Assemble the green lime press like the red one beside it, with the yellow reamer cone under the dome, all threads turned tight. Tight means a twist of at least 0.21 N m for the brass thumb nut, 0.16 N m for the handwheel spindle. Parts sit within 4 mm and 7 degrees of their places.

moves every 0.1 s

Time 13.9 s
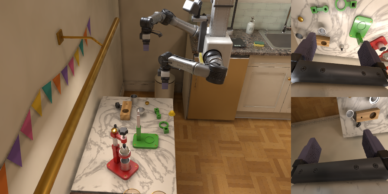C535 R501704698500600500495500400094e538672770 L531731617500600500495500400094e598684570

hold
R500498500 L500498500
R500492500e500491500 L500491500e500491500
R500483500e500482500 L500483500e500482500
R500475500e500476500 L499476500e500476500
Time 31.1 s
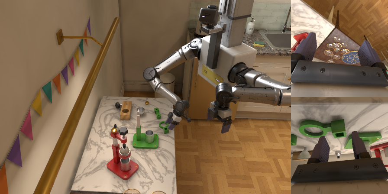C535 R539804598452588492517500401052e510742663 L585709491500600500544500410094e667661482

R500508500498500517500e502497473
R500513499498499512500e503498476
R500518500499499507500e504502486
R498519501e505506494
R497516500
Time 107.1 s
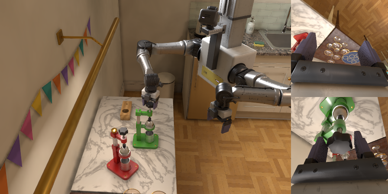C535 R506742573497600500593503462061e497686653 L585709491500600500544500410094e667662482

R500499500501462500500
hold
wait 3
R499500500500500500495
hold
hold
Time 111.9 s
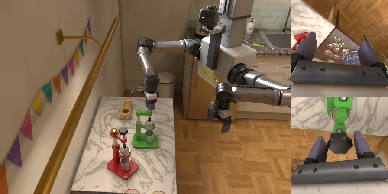C535 R506742573497600500466498594061e498682652 L585709491500600500544500410094e667662482

R500500500502438500500
R500500500502438499500
R500500500502438499500
R499500500502438500500
R500500500502438500500e500500500
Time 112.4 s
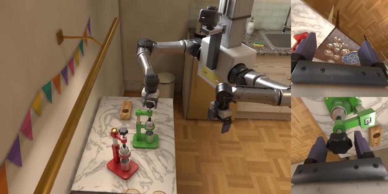C535 R506742573497600500401497512061e498684653 L585709491500600500544500410094e667662482

R500500500502438500500
R500500500502438500500
R500500500502438500500
R500500500502438499500
R500500500502438499500
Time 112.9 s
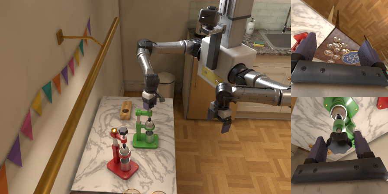C535 R506742573497600500436498423061e498685653 L585709491500600500544500410094e667662482

R500500500502439500500e500500500
R500500500502438500500
R500500500502438500500
R500501500502438500500
R500500500502438500500
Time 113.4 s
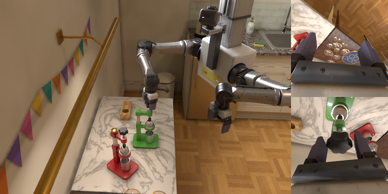C535 R506742573497600500550502413061e497686653 L585709491500600500544500410094e667662482

R500500500502438500500
R500500500502438500500e500500500
R500500500502442500486
R500499500501462500500
hold
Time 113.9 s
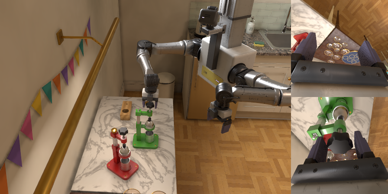C535 R506742573497600500600503493061e497687653 L585709491500600500544500410094e667662482

hold
hold
hold
hold
hold
R499500500500523500496
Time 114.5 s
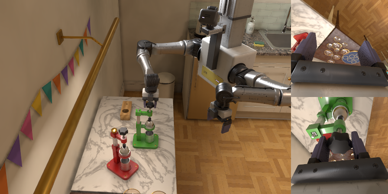C535 R506742573497600500600503495050e497687653 L585709491500600500544500410094e667662482

R499500500499546500500
R499501500498558500500e500498500
R499501500498559500500
R499501500498559500500
R499501500498559500500
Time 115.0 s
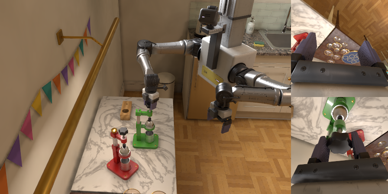C535 R506742573497600500563502423050e497686653 L585709491500600500544500410094e667662482

R499501500498559500500e501495499
R499501500498559500500
R499501500498559500500
R500501500498559501500
R500501500498559501500
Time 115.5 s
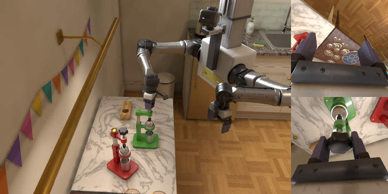C535 R506742573497600500464499407050e498684653 L585709491500600500544500410094e667663482

R500501500498559500500
R500501500498559500500
R499501500498559500500
R499501500498559501500
R499501500498559501500e500496501
